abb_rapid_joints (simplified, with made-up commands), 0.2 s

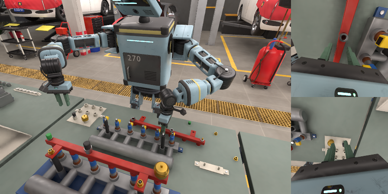R joints 101 42 -96 83 92 -85 -159, 531 -275 1027, 1 0 -100, 33 -94 1, 28. L joints 75 51 -87 109 -110 80 144, 403 247 885, 0 -1 -100, 100 -9 0, 46. Torso joints 509. Base. Camera 1019 341 1486, -80 -27 -54, -32 95 0
T_ROB_R: MoveAbsJ [101.5,42.1,-95.9,83.3,91.6,-85.4,-158.5], v10, fine, tool0;
T_ROB_R: g_MoveTo 27.6;
T_ROB_L: MoveAbsJ [75.0,50.9,-86.8,108.6,-109.7,79.8,143.9], v10, fine, tool0;
T_ROB_L: g_MoveTo 45.6;
Set_torso [509.4];
Set_base [0.0,0.0,0.0];

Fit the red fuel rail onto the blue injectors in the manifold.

T_ROB_L: MoveAbsJ [74.3,50.8,-86.9,108.0,-110.0,78.9,143.6], v40, fine, tool0;
Set_base [0.0,0.2,0.0];
